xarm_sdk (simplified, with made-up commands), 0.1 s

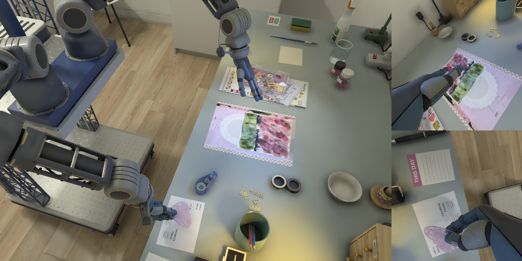R 710 -341 64, 74 34 -58, -52 -24 -82, 0, tips 13 33 105, 20 42 105, 6 43 105, -9 35 50. L 780 110 143, -34 -18 -92, -93 17 31, 41, tips 57 -74 72, 29 -122 79, 4 -132 82, -19 -122 82. Camera 869 -602 817, -19 58 -79, 95 30 -1
right.set_servo_cartesian([710.4, -340.7, 63.9, -125.1, 0.1, -65.4])
right.set_gripper_position(0)
right.move_thumb(12.6, 32.9, 104.6)
right.move_index(19.9, 42.0, 105.3)
right.move_middle(5.9, 43.1, 104.8)
right.move_ring(-8.7, 34.9, 49.9)
left.set_servo_cartesian([779.5, 109.5, 142.6, 161.1, -13.4, -96.0])
left.set_gripper_position(428)
left.move_thumb(57.4, -73.7, 72.5)
left.move_index(28.9, -122.0, 79.3)
left.move_middle(4.4, -131.7, 82.4)
left.move_ring(-18.9, -121.8, 81.8)

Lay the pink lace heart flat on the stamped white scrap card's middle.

right.set_servo_cartesian([710.8, -347.0, 61.6, -125.1, 0.0, -65.3])
right.move_thumb(13.7, 38.8, 102.5)
right.move_index(19.4, 39.9, 104.5)
right.move_middle(5.5, 40.6, 103.7)
right.move_ring(-8.6, 35.0, 49.8)
left.set_gripper_position(424)
left.move_thumb(57.4, -73.7, 72.4)
left.move_index(28.7, -122.5, 79.0)
left.move_middle(4.1, -131.2, 82.8)
left.move_ring(-19.0, -123.5, 78.8)
